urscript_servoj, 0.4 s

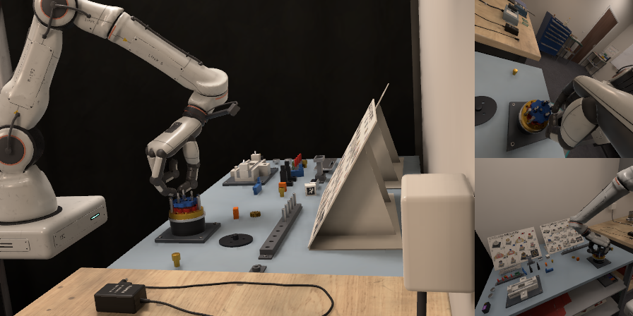R joints -22 19 110 -53 106 124, 448 51 91, -3 -6 -100, -62 -78 6, 0, tips 24 52 155, 26 79 157, 9 64 90, -14 60 80, -32 59 72. Torso joints 506. Base. Camera 948 -1182 424, -26 95 -19, 96 25 -9
servoj([-0.3799, 0.3257, 1.9202, -0.9323, 1.8565, 2.1618])
rq_move(255)
set_thumb([0.024, 0.052, 0.155])
set_index([0.026, 0.079, 0.157])
set_middle([0.009, 0.064, 0.090])
set_ring([-0.014, 0.060, 0.080])
set_little([-0.032, 0.059, 0.072])
set_torso([0.506])
set_base([0.000, 0.000, 0.0000])

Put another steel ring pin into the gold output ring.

rq_move(251)
set_thumb([0.024, 0.049, 0.155])
set_index([0.025, 0.085, 0.157])
set_middle([0.009, 0.061, 0.101])
set_ring([-0.014, 0.057, 0.089])
set_little([-0.030, 0.055, 0.081])
